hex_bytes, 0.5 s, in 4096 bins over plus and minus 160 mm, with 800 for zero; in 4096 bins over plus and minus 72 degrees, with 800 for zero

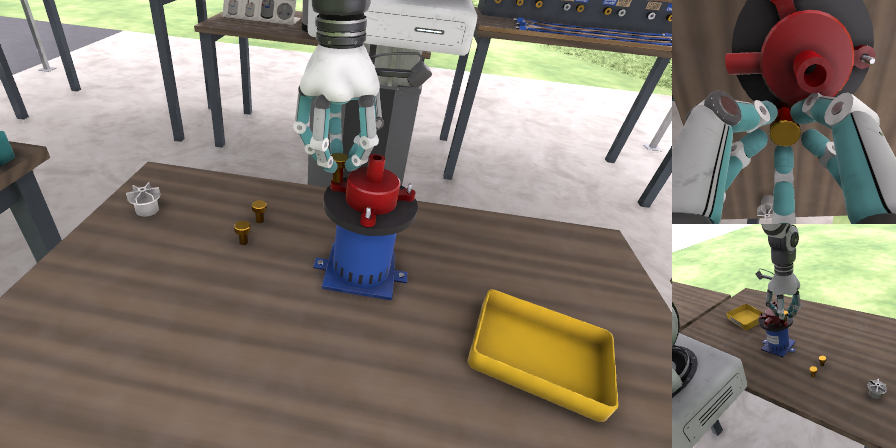R 24 279 528, 6 100 -3, -90 4 -43, 31, tips 0 -23 147, 22 -7 146, 14 19 147, -14 19 147, -22 -7 147. Base. Camera 475, 4 60 80, 100 -7 0

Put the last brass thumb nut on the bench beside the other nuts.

8038017FF80080571DF2A80086A7CB7748257C07B07977C28557887BC8938377BA800800800
